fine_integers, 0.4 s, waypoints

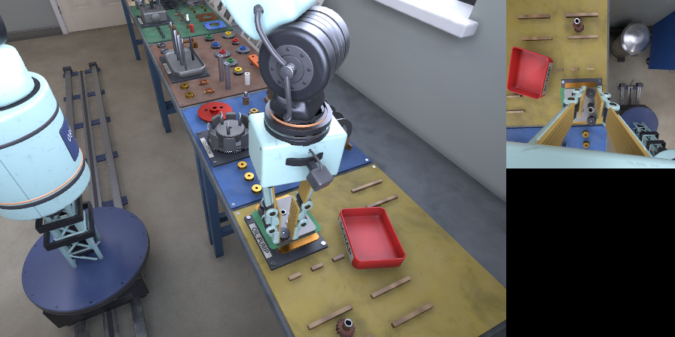R 541 -637 86, 0 0 -100, -99 16 0, 23. Camera 344 -944 584, 29 66 -69, 92 -40 0
54130,-63678,8558,20344,-23931,-65,2347

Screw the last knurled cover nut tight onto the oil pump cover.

54118,-63760,8578,12338,-28894,-78,1151
